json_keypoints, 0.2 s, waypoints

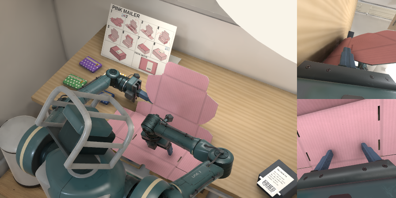R 433 -12 778, 24 0 -97, 1 -100 1, 85. L 599 125 831, 0 -98 -18, 0 -18 98, 0. Base. Camera -535 -647 2340, 55 39 -74, 53 -85 -5
{"right": {"points": [403.9, -12.1, 894.8, 432.0, 40.3, 778.0, 433.2, -65.2, 778.5]}, "left": {"points": [598.5, 243.0, 852.6, 598.7, 123.1, 840.6, 598.8, 126.8, 820.9]}, "base": [0.0, 0.0, 0.000]}

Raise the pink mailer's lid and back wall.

{"right": {"points": [385.4, -9.7, 881.1, 429.5, 40.9, 768.4, 430.5, -65.3, 771.1]}, "left": {"points": [592.0, 233.3, 849.9, 569.0, 115.5, 840.6, 569.0, 118.8, 820.4]}}
